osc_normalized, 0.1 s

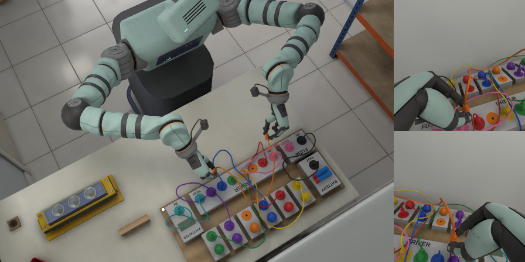R 654 -145 1017, 16 49 -86, 95 -31 0, 1, tips 11 30 104, 14 49 105, 6 38 53. L 640 60 1019, 9 -51 -86, -98 -18 1, 2, tips 11 -28 104, 14 -47 106, 5 -38 53. Base. Camera 949 -357 2180, -34 18 -92, 50 87 -1

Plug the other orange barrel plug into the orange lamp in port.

[0.107, 0.013, -0.028, 0.022, -0.004, -0.029, 1.00, 0.000, 0.000, 0.000, 0.000, 0.000, 0.000, 0.000, 0.000, 0.000, 0.092, -0.018, -0.020, -0.023, -0.003, 0.003, 1.00, 0.000, 0.000, 0.000, 0.000, 0.000, 0.000, 0.000, 0.000, 0.000, 0.000, 0.000, 0.000]
